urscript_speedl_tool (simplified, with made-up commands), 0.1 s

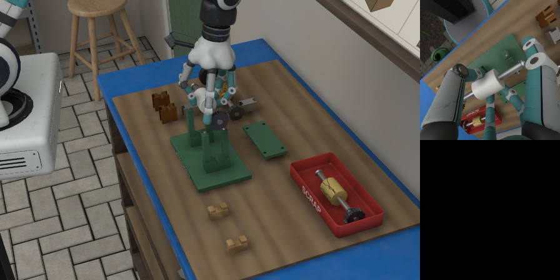R -56 807 1286, -19 98 -10, 92 21 32, 36, tips 0 -28 146, 89 -29 145, 14 21 146, -14 21 146, -97 -32 142. Base. Camera 986, -3 58 81, 100 6 0

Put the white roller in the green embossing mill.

speedl(in_tool([0.000, 0.000, 0.000, 0.00, 0.00, 0.00]), a=5)
rq_move(221)
set_thumb([0.000, 0.000, 0.000])
set_index([0.000, 0.000, 0.000])
set_middle([0.012, -0.001, 0.000])
set_ring([-0.010, 0.000, 0.000])
set_little([0.000, 0.000, 0.000])
set_base([0.000, 0.000, 0.00])
